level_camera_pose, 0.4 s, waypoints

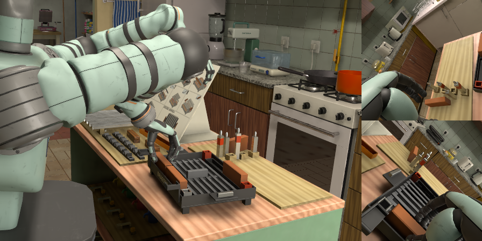R -30 388 1040, 3 100 2, 94 -4 35, 24, tips 13 21 105, 18 58 106, 4 57 106. L 58 223 1269, 0 100 -1, -98 0 20, 40, tips 13 -13 104, 18 -65 105, 3 -66 105. Base. Camera 1340, 1 27 96, 100 -4 0
R493597510503600502594496535024t500500500i500500500m500500500 L515556567500600499402500520040t500500500i500500500m500500500 B500500500

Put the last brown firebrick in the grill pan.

R493558510503600502594496535025m500501500
